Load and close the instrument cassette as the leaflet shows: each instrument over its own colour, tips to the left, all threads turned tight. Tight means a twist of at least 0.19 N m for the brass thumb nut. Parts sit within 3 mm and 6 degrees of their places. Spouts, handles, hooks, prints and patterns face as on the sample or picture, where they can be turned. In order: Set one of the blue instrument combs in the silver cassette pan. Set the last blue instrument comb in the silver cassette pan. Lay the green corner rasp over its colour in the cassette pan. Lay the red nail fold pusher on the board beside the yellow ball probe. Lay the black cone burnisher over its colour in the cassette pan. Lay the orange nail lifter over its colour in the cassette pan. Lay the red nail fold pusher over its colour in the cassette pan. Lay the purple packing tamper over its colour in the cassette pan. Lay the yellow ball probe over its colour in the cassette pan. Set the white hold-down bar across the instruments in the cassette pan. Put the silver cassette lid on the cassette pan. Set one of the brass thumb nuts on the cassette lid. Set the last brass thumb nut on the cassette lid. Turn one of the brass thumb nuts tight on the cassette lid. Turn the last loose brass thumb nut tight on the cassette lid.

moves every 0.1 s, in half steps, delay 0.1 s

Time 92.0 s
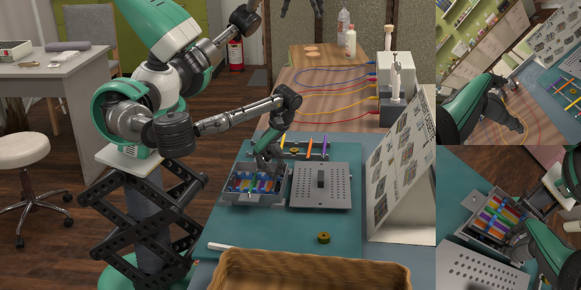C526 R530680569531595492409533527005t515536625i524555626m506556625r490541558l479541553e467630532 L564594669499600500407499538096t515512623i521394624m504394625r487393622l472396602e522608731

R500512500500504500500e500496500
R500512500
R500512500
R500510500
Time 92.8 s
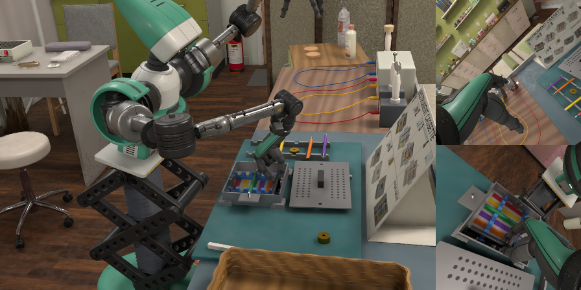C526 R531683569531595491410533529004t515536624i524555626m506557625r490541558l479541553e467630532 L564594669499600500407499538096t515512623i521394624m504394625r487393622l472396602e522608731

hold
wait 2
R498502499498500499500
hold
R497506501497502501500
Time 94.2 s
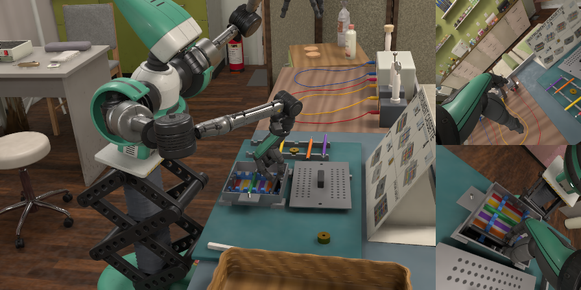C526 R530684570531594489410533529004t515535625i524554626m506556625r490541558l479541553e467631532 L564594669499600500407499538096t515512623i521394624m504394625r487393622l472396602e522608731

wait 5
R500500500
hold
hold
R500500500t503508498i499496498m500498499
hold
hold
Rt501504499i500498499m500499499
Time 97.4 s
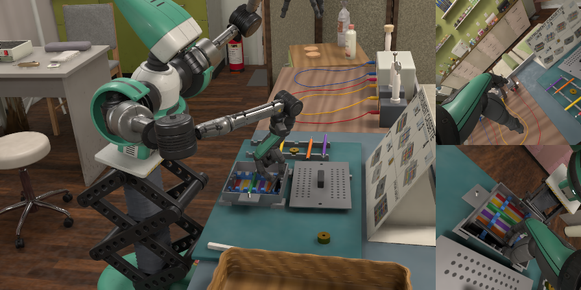C526 R530684570531595494408532522007t515535624i523557625m506557624r490541560l479540555e468631532 L564594669499600500407499538096t515512623i521394624m504394625r487393622l472396602e522608731

hold
Rt500501500r500500501l500500501
Rm500501500
Ri500499499r500500502
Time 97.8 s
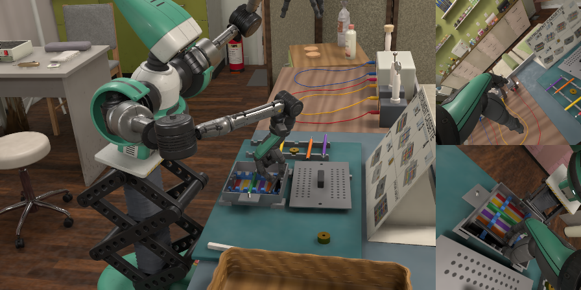C526 R530684570531595494408532521007t515535624i524557626m506557625r490541561l479540555e468631532 L564594669499600500407499538096t515512623i521394624m504394625r487393622l472396602e522608731

Rt500501500l500500501
Ri500499500l501499502
R500498500t500500499r500499501
R500498500499498496500r500499501
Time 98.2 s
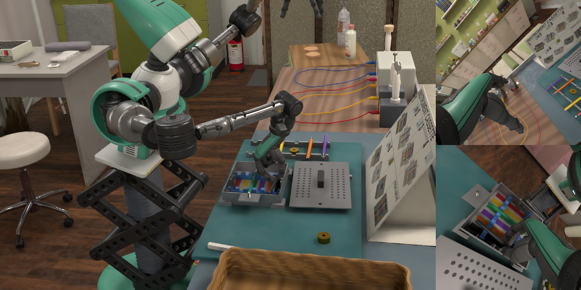C526 R530684570531595494408532522008t515535624i524557625m506558625r490541562l478540556e468631532 L564594669499600500407499538096t515512623i521394624m504394625r487393622l472396602e522608731

R498496499498498493500t500499500r500500501l500500501
R497496501499500491500t500501500i499498499m500499500
R497496501498500489500t500503500i499497499r500500499l500501499
R498496499498500489500t501504499r500500498
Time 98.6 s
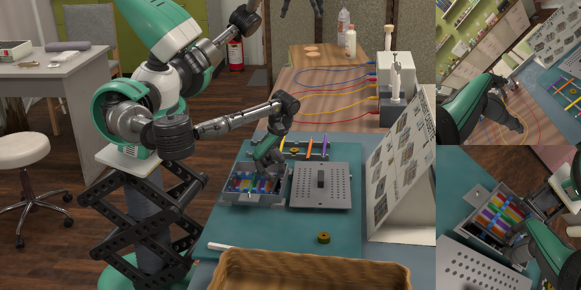C526 R530684570535594493409535521008t515534624i524557626m506558625r490541564l479539558e466631531 L564594669499600500407499538096t515512623i521394624m504394625r487393622l472396602e522608731

R498496499498500489500l500501498
R498496499498500489500r500501498
R497496501498500489500t500502500
R497498501499500491500t500501500i500498499
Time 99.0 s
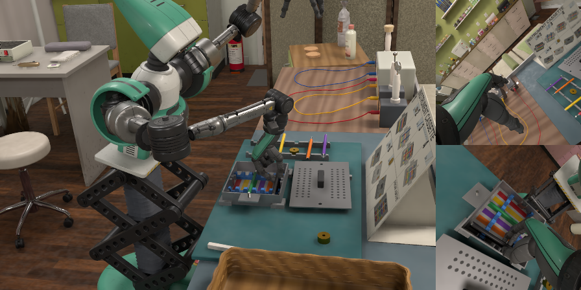C526 R530683570542590492412543520007t515535624i523557626m506558625r490541562l478540556e463631529 L564594669499600500407499538096t515512623i521394624m504394625r487393622l472396602e522608731

R500498500498500495500r500500501
Rt500501500i500499500l501499501
Rr500499502
Rl500499501
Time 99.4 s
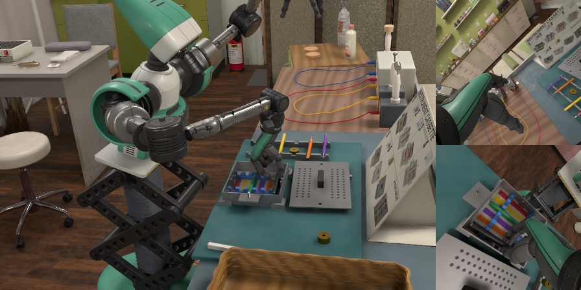C526 R530683570546588490414547519007t515535624i524557625m506558625r490541562l478540556e462630529 L564594669499600500407499538096t515512623i521394624m504394625r487393622l472396602e522608731

Rt501500500m500501500l500500501
Rr500500501l500500501
hold
Rr500500501
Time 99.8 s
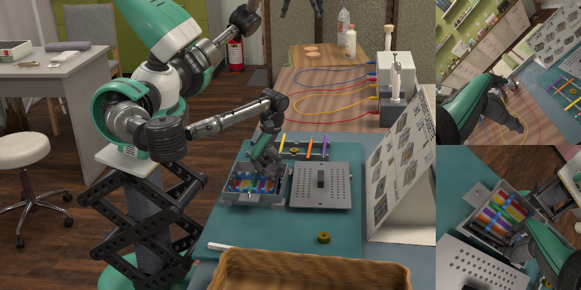C526 R530683570546588490414547519008t515535624i524557626m506558625r490540563l478539557e462630529 L564594669499600500407499538096t515512623i521394624m504394625r487393622l472396602e522608731

hold
Rl500500501
Rt500504499i500497499m500498500l501500500
Rr500500498l500500499
Rl500501498
Rt501504499i499497499m500498499r500500498
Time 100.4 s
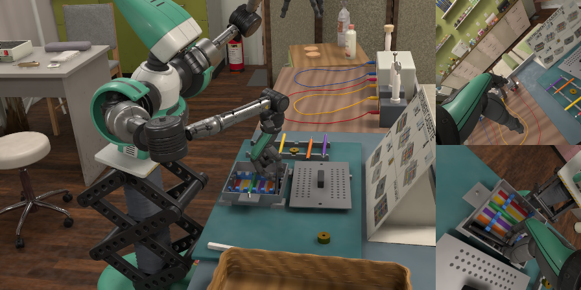C526 R530683570546588490414547519007t515535624i524556626m506558625r490540564l479539558e462630529 L564594669499600500407499538096t515512623i521394624m504394625r487393622l472396602e522608731

Rr500501498l501500498
hold
hold
R500500500500502500500
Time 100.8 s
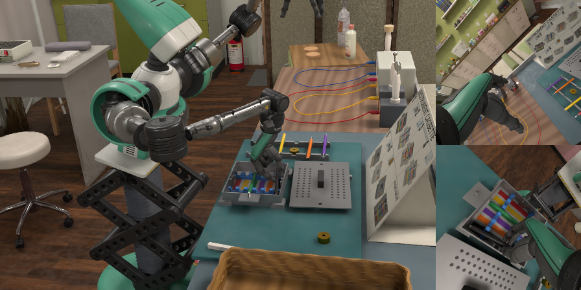C526 R530683570546588490414547519006t515535624i524556626m506557625r490541561l479540555e462630529 L564594669499600500407499538096t515512623i521394624m504394625r487393622l472396602e522608731

R500500500501504503500
R500500500501506504500
R500500500502508507500
R500500500501510509500
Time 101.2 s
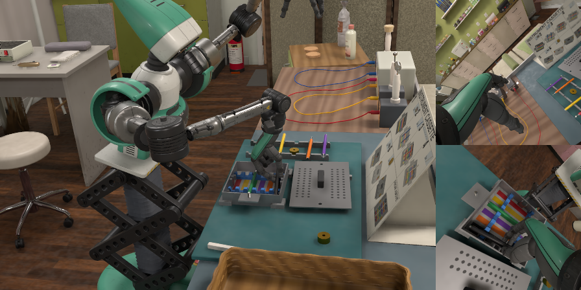C526 R530683570544589489414545522006t515535624i524556626m506557625r490541561l479540555e463631529 L564594669499600500407499538096t515512623i521394624m504394625r487393622l472396602e522608731

R501502498501510509500
R500504500501506509500
R501504498503504510500
R501504498502502507500
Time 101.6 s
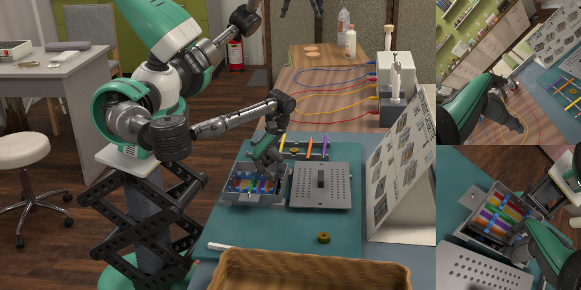C526 R530684570538592488412539527006t515535624i524556626m506557625r490541561l479540555e465631530 L564594669499600500407499538096t515512623i521394624m504394625r487393622l472396602e522608731

R501504498502500505500t501505499m500499500r499500499l500501499
Rt502505499i499497499
Rt502506499i499496499m500498500
Rt502506498r500501499l500500499
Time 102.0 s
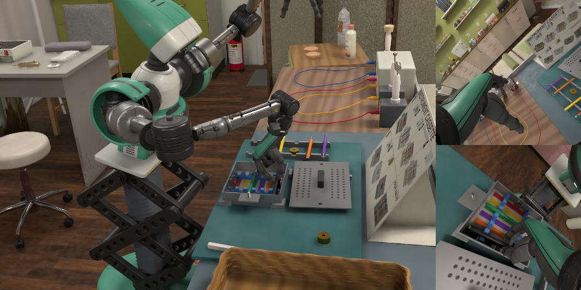C526 R530684569535593490411536528006t515536624i523556625m506557625r490541560l479541554e466632531 L564594669499600500407499538096t515512623i521394624m504394625r487393622l472396602e522608731

Rm500498499
Rr500501498
hold
hold
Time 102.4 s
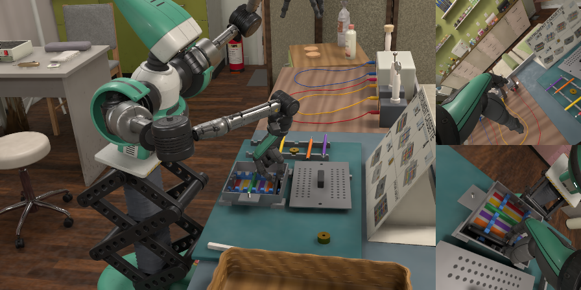C526 R530684569535593490411536528005t515536624i523556626m506557625r490542559l478540553e466632531 L564594669499600500407499538096t515512623i521394624m504394625r487393622l472396602e522608731

Rt501503499i500498499m500499500
R498500499499498502500t500500501i500500501m500500501r500500501
R498500499499496502500t500499500i500501500m500501500
R498500499t500499500i500502500m500502500
Rt500498499i500502499m500503499
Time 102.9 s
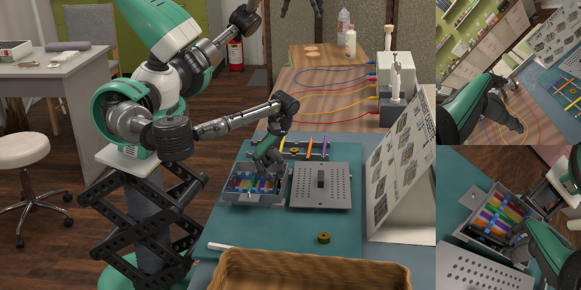C526 R530684569534593490410536526008t514534624i523556626m506557625r490542559l478540553e466632531 L564594669499600500407499538096t515512623i521394624m504394625r487393622l472396602e522608731

Ri500502500m500502500
Rt501499500
Rt501499500
hold
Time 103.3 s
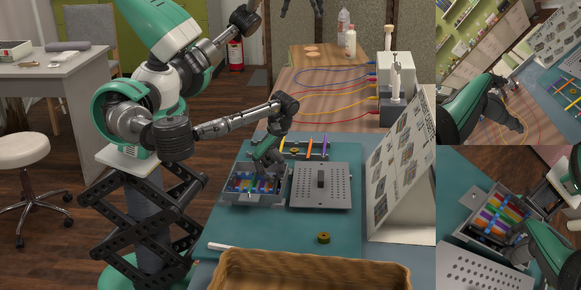C526 R530684569534593490410535526011t514533624i523559626m506560625r490542559l478540553e466632531 L564594669499600500407499538096t515512623i521394624m504394625r487393622l472396602e522608731

hold
Rt501498501
Rt502498501
hold
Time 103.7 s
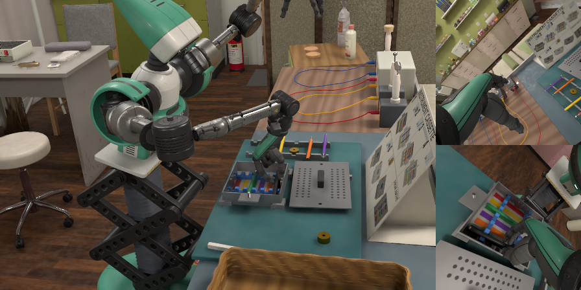C526 R530684569534593490410535526011t514533624i523559626m506560625r490542559l478540553e466632531 L564594669499600500407499538096t515512623i521394624m504394625r487393622l472396602e522608731

R500500500
hold
R500498500
R500496500e498494499
R500484500e501484503
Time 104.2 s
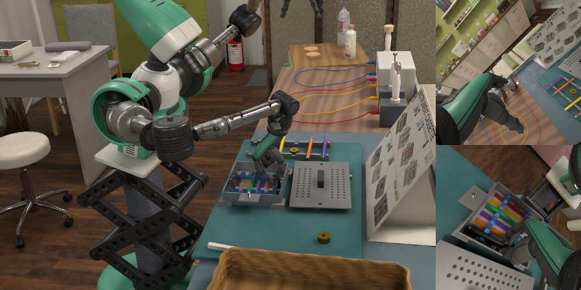C526 R530684570534593490410536526011t515533624i523559626m506560625r490542559l478540553e466632531 L564594669499600500407499538096t515512623i521394624m504394625r487393622l472396602e522608731

R502468501502502501500
R505454508501514503500
R512454519501530503500i500502500r500499501l500500501
R520460528502546505500t499495500i500507500m500506500r500500502l501498503
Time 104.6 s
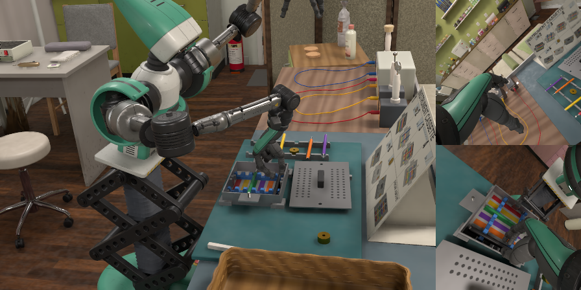C526 R530679570533594489411535529012t516532624i523559626m506560625r490542559l478540553e467629532 L564594669499600500407499538096t515512623i521394624m504394625r487393622l472396602e522608731

R524472534504560506500t499496500i500507499r500500503
R526484539506566506500m500505500r500501503l501498503e524490521
R528490540506568506500i500502500m500502500r500500502l500500502
R528492540507570505500r500500502
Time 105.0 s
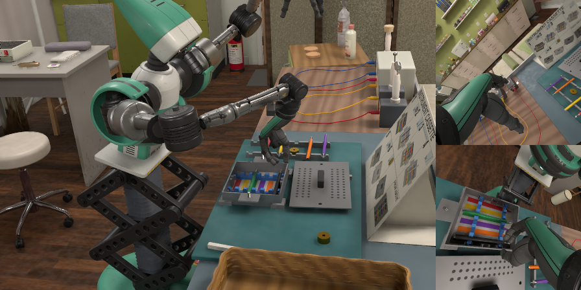C526 R534673576523595481427530561022t515528624i523565625m506565625r490542562l479538557e471627536 L564594669499600500407499538096t515512623i521394624m504394625r487393622l472396602e522608731

R528496540508570503500l500500501
R528498540508570503500l500500502
R527500537508570501500r500499501e500496500
R527500537508570501500
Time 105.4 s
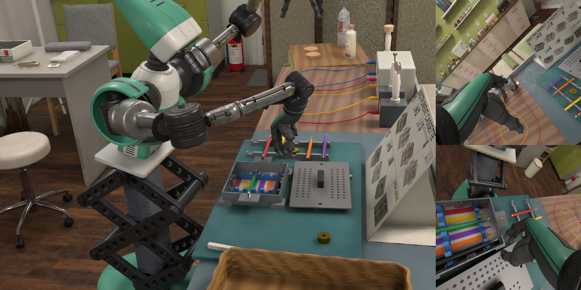C526 R540672584510597478463524590023t515528624i523566626m506566625r490542564l479538558e474627539 L564594669499600500407499538096t515512623i521394624m504394625r487393622l472396602e522608731

R527498537509568499500r500499501
R527498537509568499500r500499501
R525498537507570498500e491488495
R525500537508570496500e492480497
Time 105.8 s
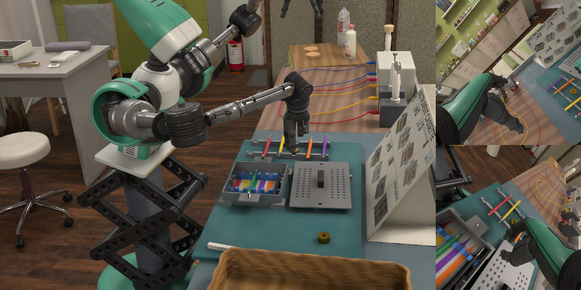C526 R545672592499598481509519598023t515528624i523566626m506566625r490541565l478538560e474626538 L564594669499600500407499538096t515512623i521394624m504394625r487393622l472396602e522608730

R527498537506570494500
R525498537506570494500
R525500537506570494500
R525500537506570494500e502464513
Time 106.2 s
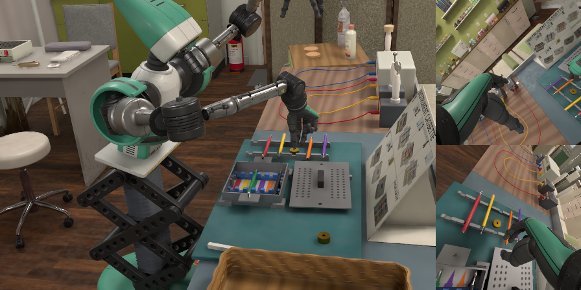C526 R550672599493599488555514583023t515528624i523566626m506566625r490540566l478538560e473622538 L564594669499600500407499538096t515512623i521394624m504394625r487393622l472396602e522608731

R524500539506570494500e505456521
R524498539505570491500e510452531
R523502538503570491500e516452540
R524502539503570491500
